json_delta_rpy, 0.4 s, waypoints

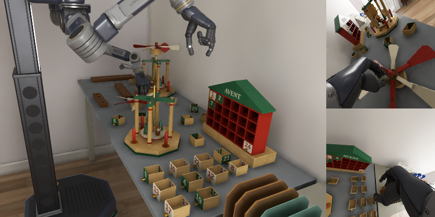R 404 -623 443, 0 0 -100, 86 -50 0, 22, tips 15 21 124, 15 73 126, 7 43 74, -10 40 66, -21 39 59. L 468 60 66, 0 -2 -100, -11 99 -2, 7, tips 16 -35 124, 24 -57 126, 7 -57 126, -10 -43 56, -22 -42 51. Base. Camera -63 -1313 568, 41 83 -37, 90 -43 4

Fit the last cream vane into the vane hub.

{"right": {"position": {"x": 0.2, "y": 0.1, "z": -0.1}, "thumb": {"thumb_x": 0.1, "thumb_y": 0.1, "thumb_z": 0.0}, "index": {"index_x": 0.5, "index_y": -0.1, "index_z": -0.8}, "middle": {"middle_x": 0.0, "middle_y": 0.1, "middle_z": 0.2}, "ring": {"ring_x": 0.0, "ring_y": 0.0, "ring_z": -0.3}, "little": {"little_x": 0.2, "little_y": 0.0, "little_z": 0.0}}, "left": {"position": {"x": -0.7, "y": 0.3, "z": -5.5}, "rotation": {"roll": 0.3, "pitch": -0.1, "yaw": 0.0}, "grip": 0.00, "thumb": {"thumb_x": 2.5, "thumb_y": -22.5, "thumb_z": -8.5}, "index": {"index_x": -2.5, "index_y": 12.0, "index_z": -5.0}, "middle": {"middle_x": -1.5, "middle_y": 11.0, "middle_z": -5.5}, "ring": {"ring_x": -0.1, "ring_y": 0.7, "ring_z": 0.5}, "little": {"little_x": 0.3, "little_y": 0.0, "little_z": 0.0}}, "base": {"forward": -0.1, "left": 0.0, "turn_left": 0.0}}
